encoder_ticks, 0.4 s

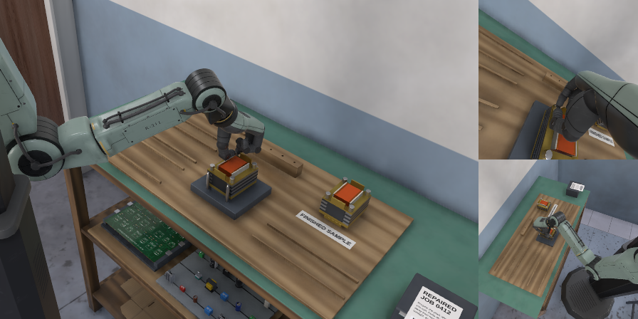R joints 78 8 103 13 -76 -19, 250 -513 88, 0 0 -100, 53 -85 1, 0, tips 24 43 128, 25 68 130, 8 53 86, -13 48 76. Torso joints 752. Base. Camera -632 -324 744, 79 -18 -59, -16 -98 9
2938,2140,3220,2191,1186,1826,0,24,43,128,25,68,130,8,53,86,-13,48,76,752,0,0,2048

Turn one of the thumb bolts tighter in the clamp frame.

2898,2122,3244,2075,1201,2015,0,24,57,121,28,54,122,8,53,79,-13,49,71,752,0,0,2048
